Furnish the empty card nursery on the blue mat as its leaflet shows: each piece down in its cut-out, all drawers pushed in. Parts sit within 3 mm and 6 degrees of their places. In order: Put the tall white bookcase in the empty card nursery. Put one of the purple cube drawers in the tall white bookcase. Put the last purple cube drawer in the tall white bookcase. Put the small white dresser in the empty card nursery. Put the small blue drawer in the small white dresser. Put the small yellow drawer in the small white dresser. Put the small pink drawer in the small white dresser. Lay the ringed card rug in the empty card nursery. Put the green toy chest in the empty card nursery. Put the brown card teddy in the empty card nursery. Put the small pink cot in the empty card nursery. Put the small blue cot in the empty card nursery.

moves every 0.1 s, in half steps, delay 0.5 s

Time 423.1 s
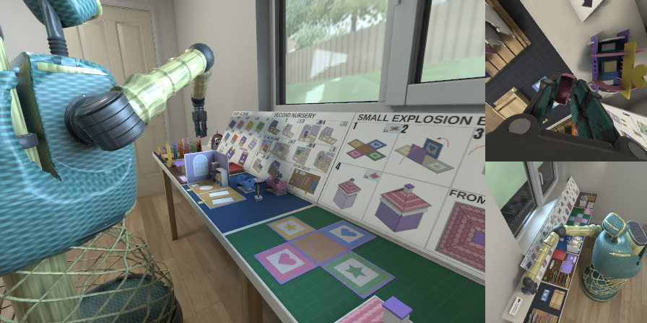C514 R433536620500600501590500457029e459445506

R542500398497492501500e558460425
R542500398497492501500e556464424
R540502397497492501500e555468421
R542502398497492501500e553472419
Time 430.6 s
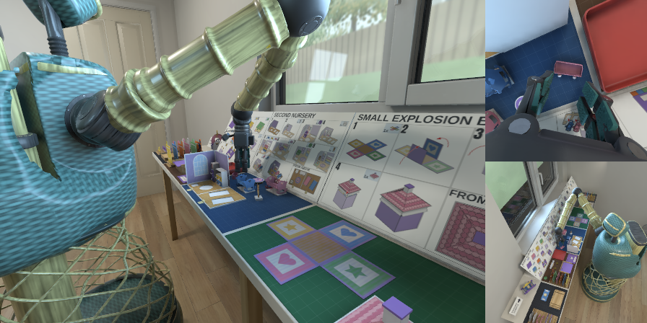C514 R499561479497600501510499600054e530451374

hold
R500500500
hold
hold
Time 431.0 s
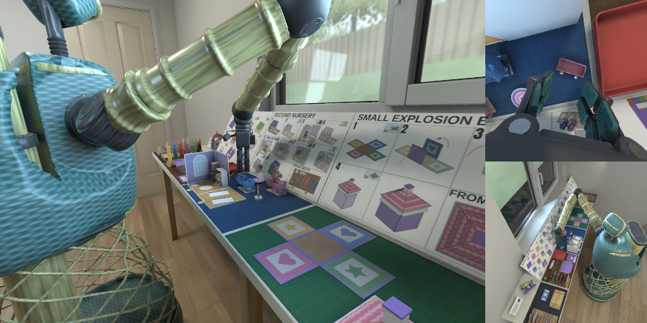C514 R500561479497600501504499600054e530452374

hold
R502504501500500500492
R504512499
R507522498500502500500
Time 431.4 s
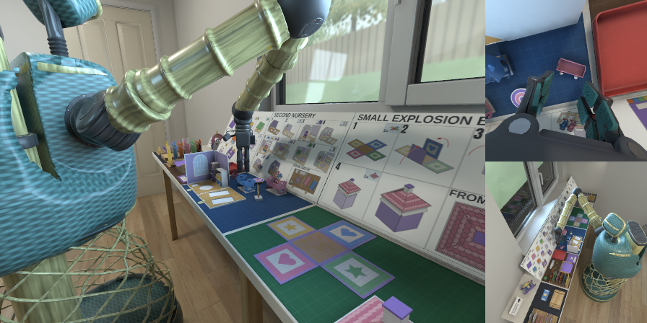C514 R500561479497600501504499600054e530452374

R504528499
R500524500
R496514501
R496506501
R496504501
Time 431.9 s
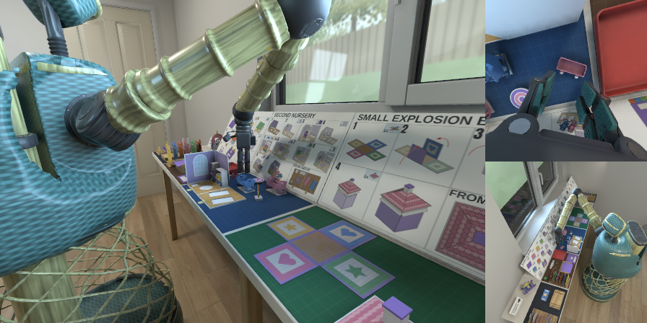C514 R500563479497600501504499600046e531452375

R498502499
hold
hold
hold
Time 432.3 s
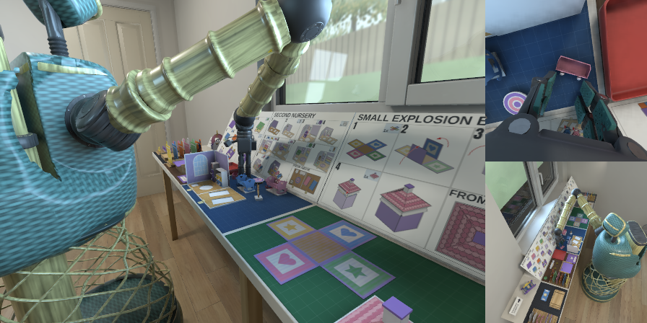C514 R500567479497600501505499600046e531453377

R499500502500500500487
hold
hold
hold
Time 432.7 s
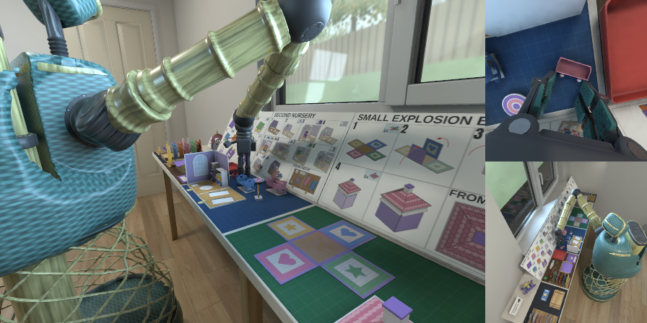C514 R500567479497600501505499600046e531453377

R500494500e500504494
R500484500500500500496e499502489
R498476499e496498488
R498474499
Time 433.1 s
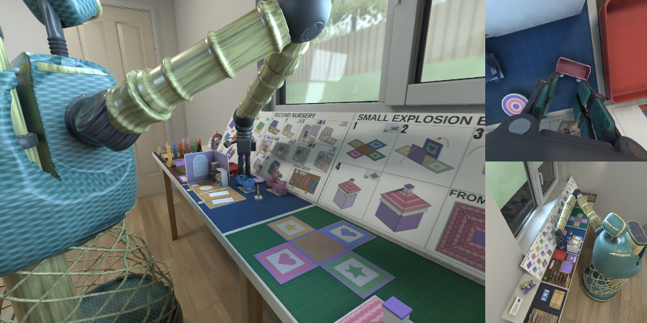C514 R500568479497600501505499600036e531453377

R497478501
hold
R500498500
hold
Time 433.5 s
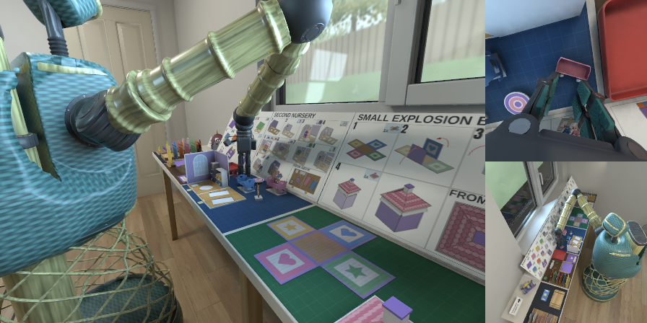C514 R500564479496600501505499600036e531453375

hold
R499488502
R499476502
R498462499
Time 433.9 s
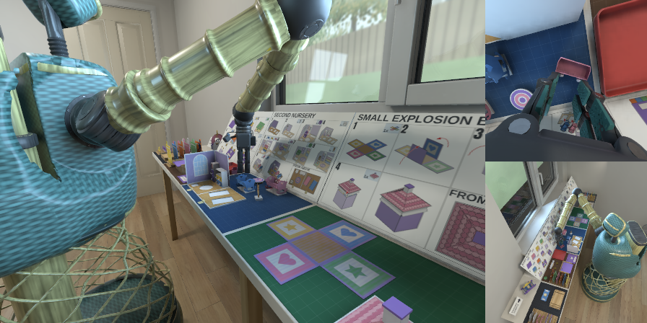C514 R500562479496600501505499600036e530452374

R498454499
R500460500e493490485
R500472500e497498490
R500486500
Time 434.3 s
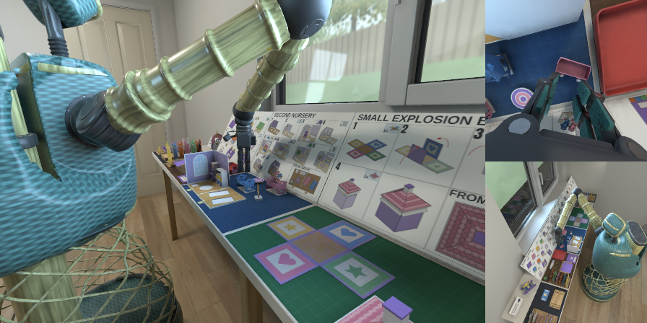C514 R500559479496600501505499600036e530451373

hold
hold
hold
B500500497
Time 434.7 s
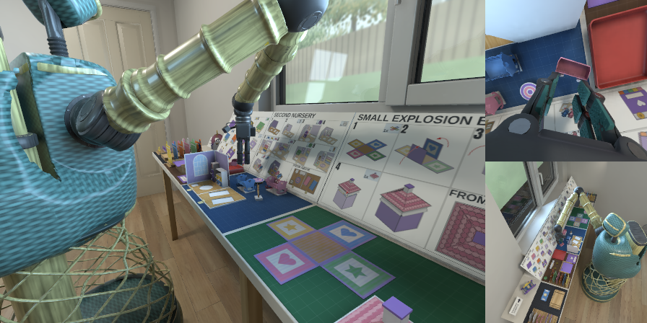C514 R500551479496600501505499600036e528450369

B500500489
B500500477
B500500465
B500500454
R499498497 B500500444
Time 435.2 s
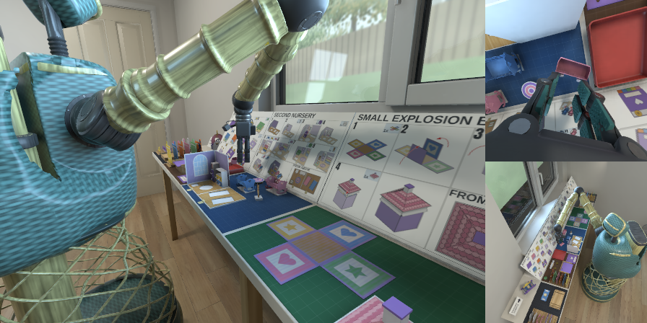C514 R500551479496600501505499600036e528450369

B500500436
R499500497 B500500430
R500500500 B500500425
B500500423
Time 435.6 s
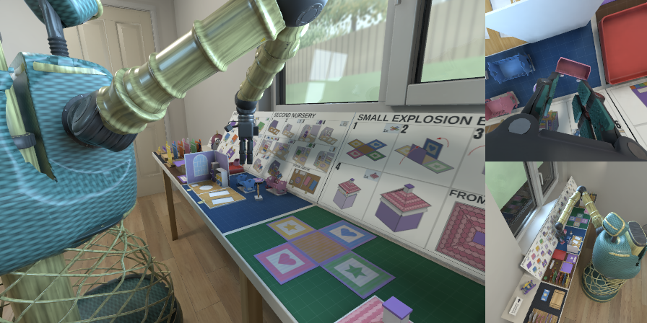C514 R505551467496600501513499599036e522450352

B500500424
B500500426
B500500430
B500500436
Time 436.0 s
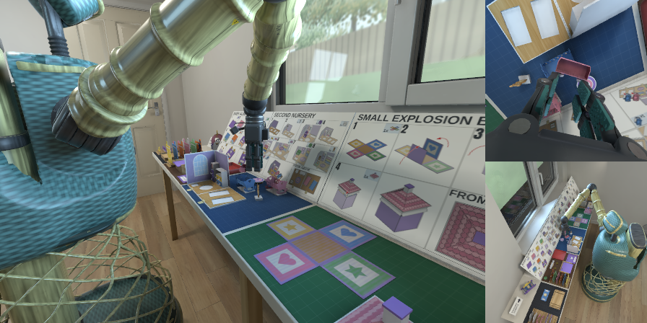C514 R511551437497600502532499595036e504450319

B500500444
B500500454
R499500502498500499500 B500500465
B500500477
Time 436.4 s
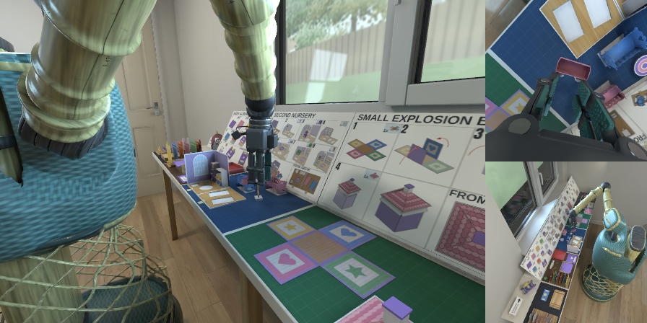C514 R510551398497600503555499583036e478450290

R501500504 B500500489
hold
hold
hold
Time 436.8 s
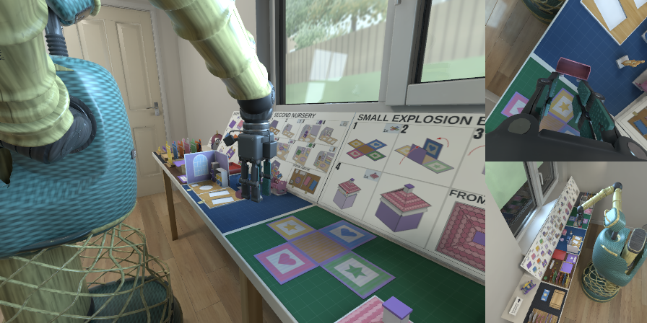C514 R506551378498600503566499575036e458450274

R488500517500512500500 B500500500
R477500536500528500500
R464498555500542500500
R452496570500554500500e529452557
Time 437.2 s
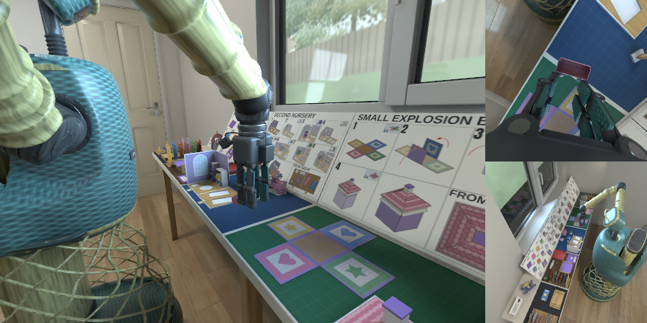C514 R505551374498600502568499573036e456449273

R447498579502562501500
R444500582501564503500
R443498584501566503500e533434594
R443498584502566501500e529436599
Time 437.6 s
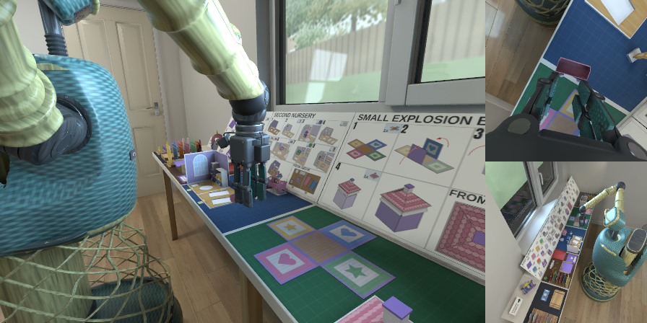C514 R502551380499600503578499563036e459443279

R443498584502566501500e524434608
R443498584502566501500e518434618
R443498584502566501500
R444498582502566501500
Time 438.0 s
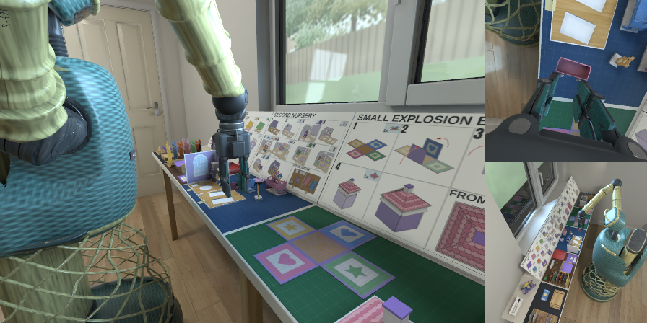C514 R490551397500600503598500521036e466429298

R443498584504566501500e488438638
R445500585502566501500e482442640
R448502584502566501500e469448644
R454504579502562501500e461456637
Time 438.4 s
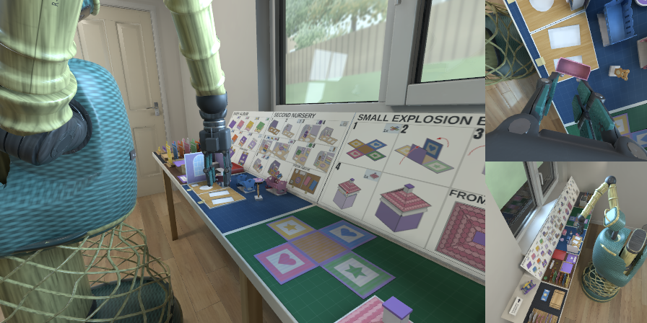C514 R476550418502600503594499466036e470414325

R470508562502544501500e472474605
R491512539502526501500e488492566
R502512520502512501500
R506510508502504501500
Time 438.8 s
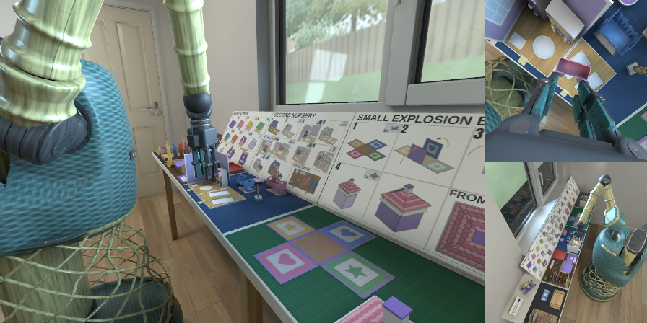C514 R466550434503600502571499429036e465400357

hold
hold
hold
hold
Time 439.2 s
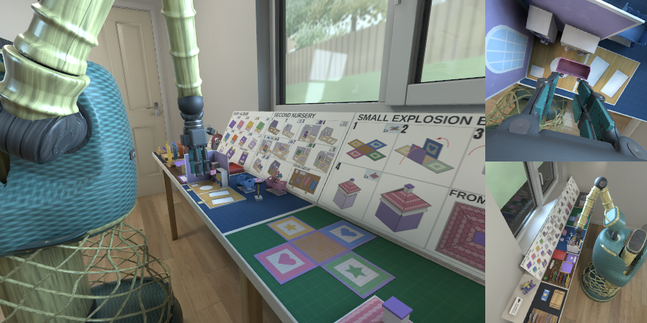C514 R461553445504600502548500412036e461397374

hold
hold
hold
R501502503
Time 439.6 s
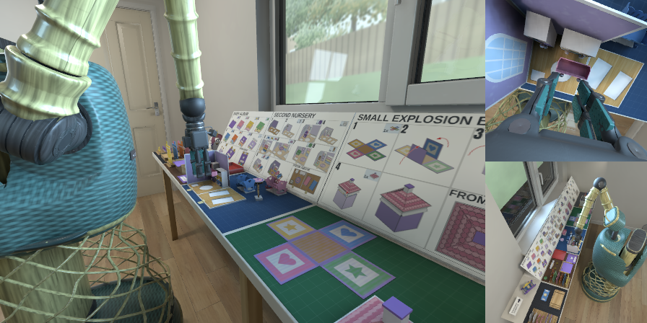C514 R461553446504600503547501412036e462397375

R505504504
R506506506
R506508506
R507508504501500498500
R507506504
R505504504
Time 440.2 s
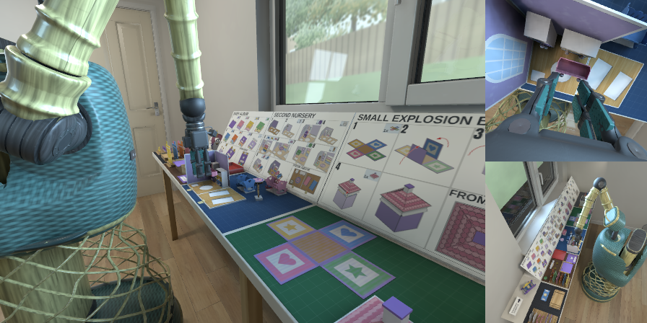C514 R462554446504600503547500412036e462398376

R506504502
R506502502
R507500504
R509500505
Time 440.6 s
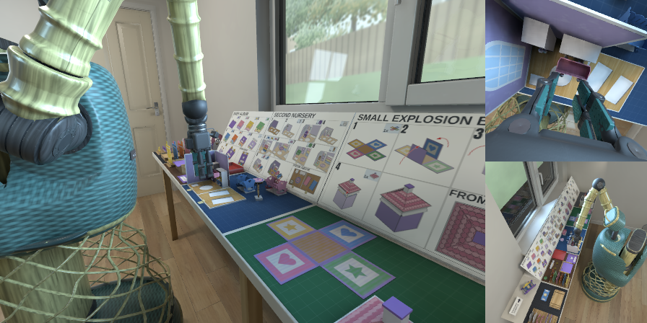C514 R463555447505600503547500412036e462398378

R509500505
R507498504
R507498504
R509500505
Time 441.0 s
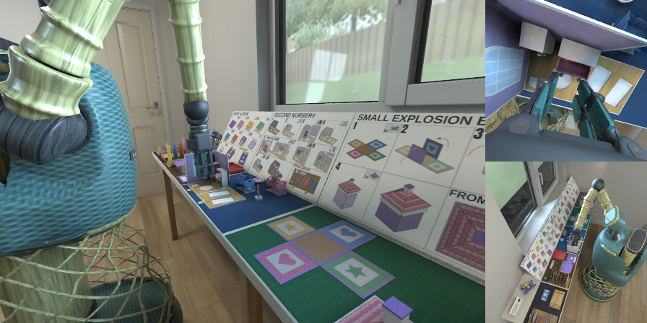C514 R465556448505600503547500412036e463399379

R509502505
R507500504e513508494
R507500504e511508493
R509500505e508504496
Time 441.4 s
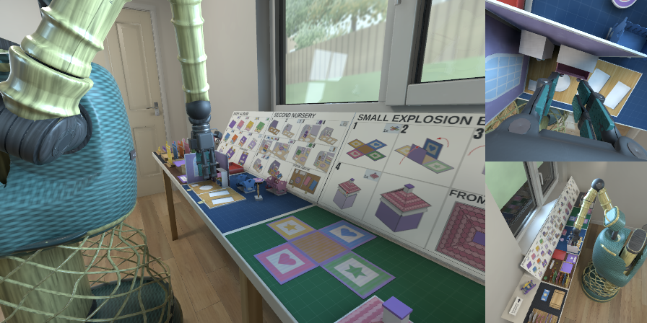C514 R467556449505600503547500412036e464400378

R509500505e504502499
R507500504
hold
hold
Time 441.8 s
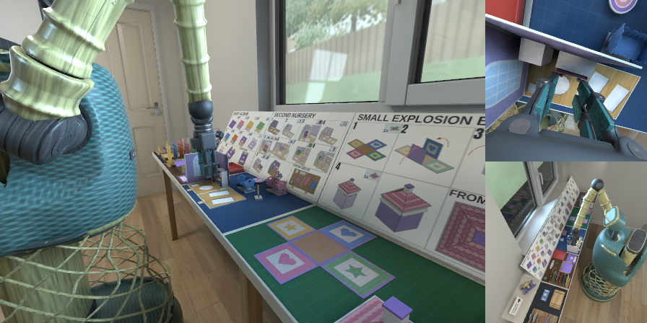C514 R468556450505600503547500412036e466401378

R500500500
hold
hold
hold
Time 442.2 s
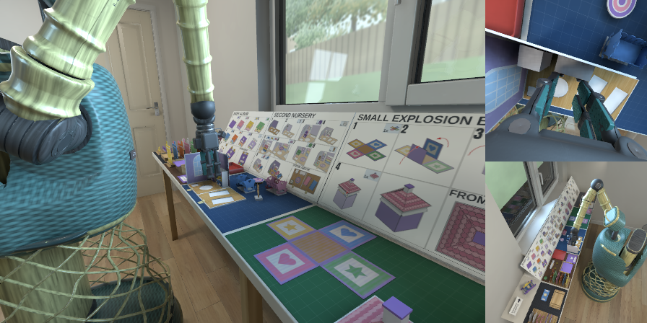C514 R470556451505600503547500412036e467401378

R500502500
hold
hold
R500500500500500500510
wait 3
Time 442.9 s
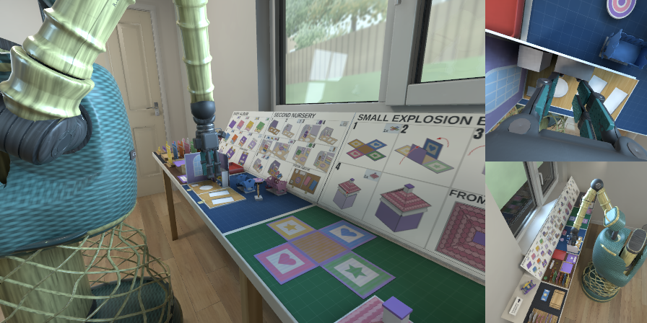C514 R470556451505600503547500412036e467401378

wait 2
R500500500
R497500497
R491498495
R486492493
R484486492
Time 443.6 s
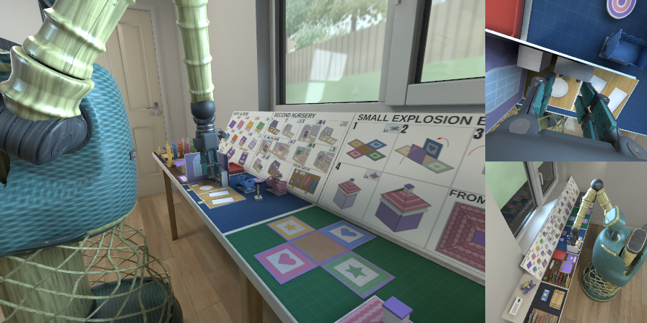C514 R470556451505600503547500412046e467401378

R486484493
R491486495
R494492498
hold
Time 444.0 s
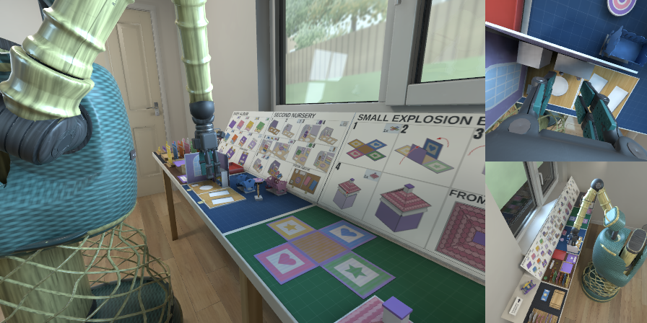C514 R468555450505600503547500412046e465400377

hold
hold
R500480500500500500523
R500456500e494496449
